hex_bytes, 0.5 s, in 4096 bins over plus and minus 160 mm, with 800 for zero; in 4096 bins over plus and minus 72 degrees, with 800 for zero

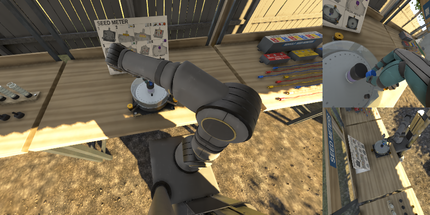R -51 376 379, 2 100 4, 74 -4 68, 5, tips 13 27 105, 14 51 105, 5 38 53. Base. Head -10 58. Camera 520, 0 85 53, 100 0 0

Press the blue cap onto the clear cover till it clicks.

70D754883806805818FFF800800800800800800800800800800800800800800
